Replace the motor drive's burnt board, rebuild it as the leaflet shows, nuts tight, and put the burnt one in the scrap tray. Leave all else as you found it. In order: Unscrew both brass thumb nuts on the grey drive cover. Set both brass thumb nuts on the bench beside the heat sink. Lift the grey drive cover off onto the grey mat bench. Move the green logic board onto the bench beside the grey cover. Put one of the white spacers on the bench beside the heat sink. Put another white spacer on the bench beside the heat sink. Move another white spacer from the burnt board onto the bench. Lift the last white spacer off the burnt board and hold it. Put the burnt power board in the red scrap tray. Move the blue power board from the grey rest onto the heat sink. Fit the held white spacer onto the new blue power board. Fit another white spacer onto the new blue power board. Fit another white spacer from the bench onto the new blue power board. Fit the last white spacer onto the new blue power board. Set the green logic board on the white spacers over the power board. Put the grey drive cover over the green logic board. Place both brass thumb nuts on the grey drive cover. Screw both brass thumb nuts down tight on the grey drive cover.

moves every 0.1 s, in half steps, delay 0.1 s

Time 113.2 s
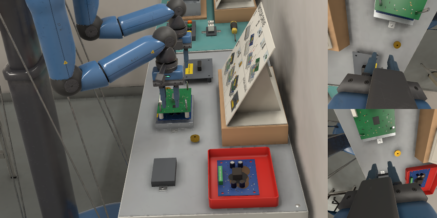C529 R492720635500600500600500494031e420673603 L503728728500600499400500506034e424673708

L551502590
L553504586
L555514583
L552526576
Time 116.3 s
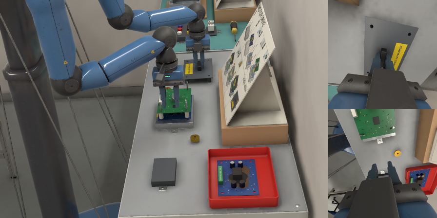C529 R492720635500600500600500494031e420673603 L520744757500600500400500506015e451670721

L499454495
L497422486
L489408468
L484410450
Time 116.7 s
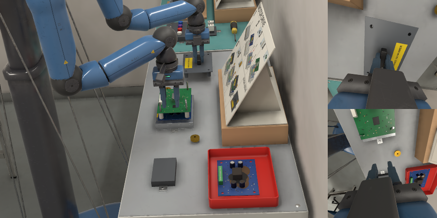C529 R492720635500600500600500494031e420673603 L520735756500600500400500506015e449671719

L477424430
L474440416
L471458405
L470472400
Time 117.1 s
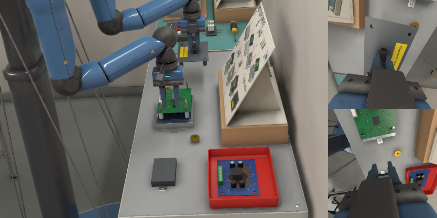C529 R492720635500600500600500494031e420673603 L516718741501600500400500506015e441672714

L469484397
L467490396
L467496396
L469500394
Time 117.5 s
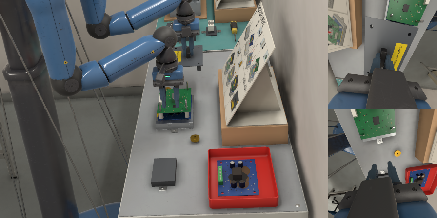C529 R492720635500600500600500494031e420673603 L509713719500600501400500506015e431673710

L469500394
L467500396
L467502396
L469502397
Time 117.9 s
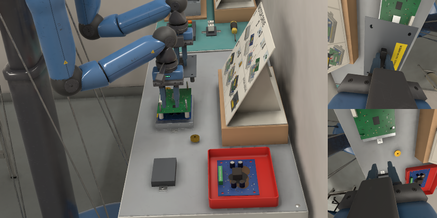C529 R492720635500600500600500494031e420673603 L502713696500600501400500506015e425673710

L473508413
L480514436
L491512464
L498506487
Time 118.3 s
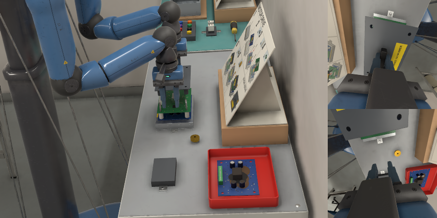C529 R492720635500600500600500494031e420673603 L496715677500600500400500506015e426673711

hold
L500502500
hold
hold
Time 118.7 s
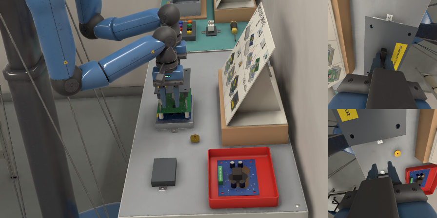C529 R492720635500600500600500494031e420673603 L496716676500600500400500506015e426673711

hold
L500506500
L500514500
L499516502
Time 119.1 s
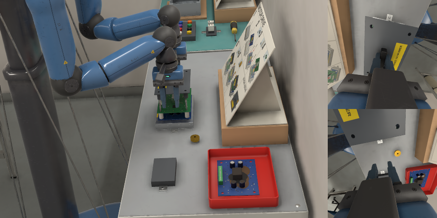C529 R492720635500600500600500494031e420673603 L496717676500600500400500506015e426673711

L497514501
L498508499
hold
L500500500
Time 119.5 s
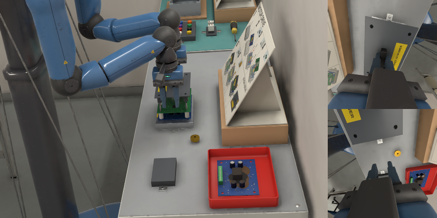C529 R492720635500600500600500494031e420673603 L496720676500600500400500506015e425673712

hold
L500502500
L500522500
L500542500
L500542500
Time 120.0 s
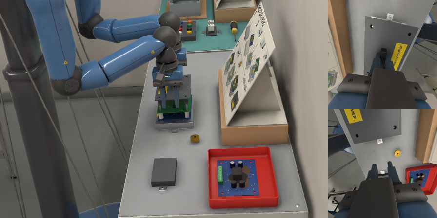C529 R492720635500600500600500494031e420673603 L496725676500600500400500506015e425673712

L500528500500500500519
L500514500
hold
hold
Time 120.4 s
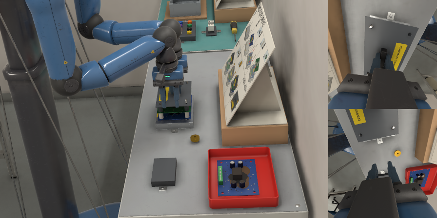C529 R492719635500600500600500494031e420673603 L496729676500600500400500506018e424673712

hold
hold
hold
hold
R514520497500500500513 L498478499500500500510
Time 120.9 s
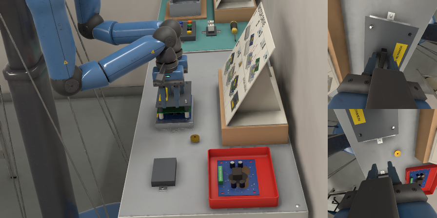C529 R492720635500600500600500494031e420673603 L496729676500600500400500506034e424673712

R529542492 L497458505
R541558490 L494458529
R548568487 L491468558
R551570486 L484482584
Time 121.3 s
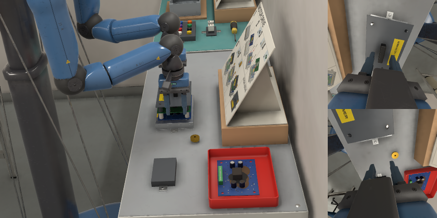C529 R497728634499600500600501494044e423673604 L495722679500600500400500506044e423673712

R549568488 L479494600
R538554491 L478504606
R526538492 L478512606
R514520497 L480530598
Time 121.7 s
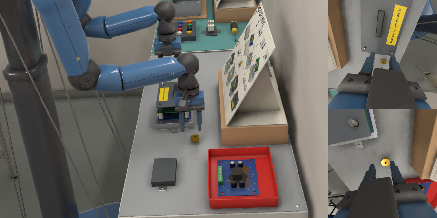C529 R508743631499600500600501494044e434672607 L491721702500600499400500506044e411671711

L482550587
L486576569
L492590547
L496582526
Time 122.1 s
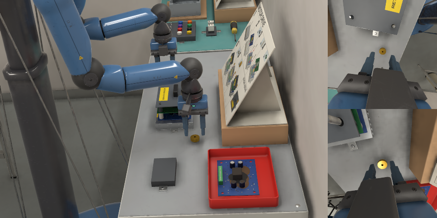C529 R509745631500600500600500494044e434672607 L487731718500600499400500506044e408671706

L498562511
L500534504
L500512500
hold
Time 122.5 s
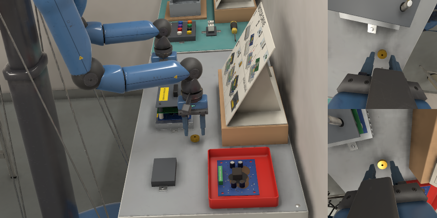C529 R509745631500600500600500494044e434672607 L487745722500600500400500506044e410671706

hold
hold
R499516497 L500514500
R499530497 L500528500
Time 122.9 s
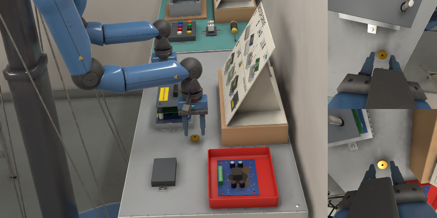C529 R509745631500600500600500494044e435672607 L487745721500600500400500506044e410671706

R498528499 L500528500
R500518500 L500520500
R500510500 L500510500
hold
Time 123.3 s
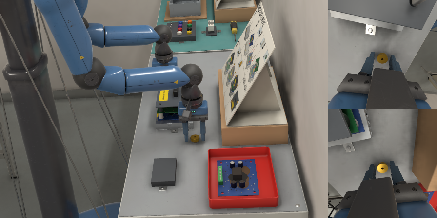C529 R509751630500600500600500494044e436671608 L487751721500600500400500506044e411671706

hold
R500498500500500500460 L500498500500500500460
R500498500500500500460 L500500500500500500460
R500500500500500500460 L500500500500500500460
hold
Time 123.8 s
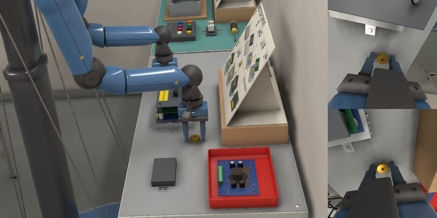C529 R509751630500600500600500494044e436671608 L487751721500600500400500506044e411671706

R500500500500500500466 L500498500500500500463
hold
hold
L500500500
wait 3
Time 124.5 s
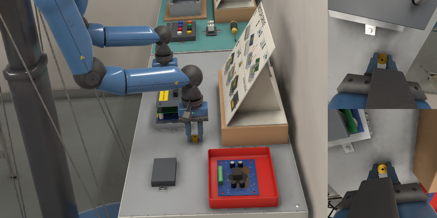C529 R509751630500600500600500494027e436671608 L487751721500600500400500506027e411671706

hold
R500494500 L500496500
R500486500500496500500 L500488500500496500500
R499462502500472500500 L498464499500472500500
R498438503500448500500 L499442497500446500500
R497428505500434500500 L499436495500432500500
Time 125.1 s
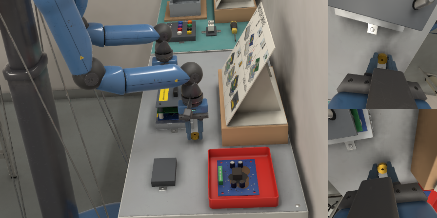C529 R509747631500600500600500503027e435672607 L487747721500600500400500497027e410671706

R498430508500428500500 L499440495500428500500
R497436512500426500500 L498446492500426500500
R497442517499426502500 L497450489500426500500
R497448524499426502500 L499454486499426502500
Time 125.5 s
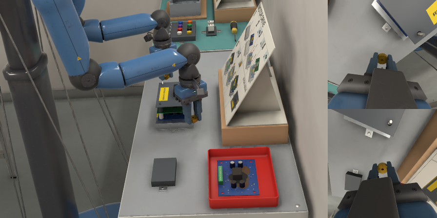C529 R509730633500600500581500559027e433672607 L486732720500600500420501440027e407670706

R496452530500424500500 L499456483499426502500
R492464540502426501500 L498460476500426500500
R489474552502426501500 L495464469500426500500
R489486561500426500500 L493474461498424499500
